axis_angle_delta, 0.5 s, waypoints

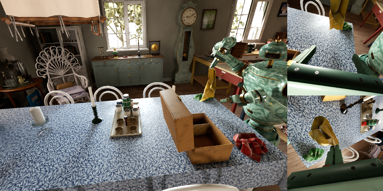R 525 -107 390, 47 0 -89, 88 2 47, 2. L 508 158 223, 1 -82 -57, -100 -1 -1, 110. Base. Camera 1157 922 683, -6 -90 -44, -100 9 -3

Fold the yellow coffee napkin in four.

right gripper: 0.4
left position: 0.0 0.0 0.0
base: 0.0 0.0 0.0
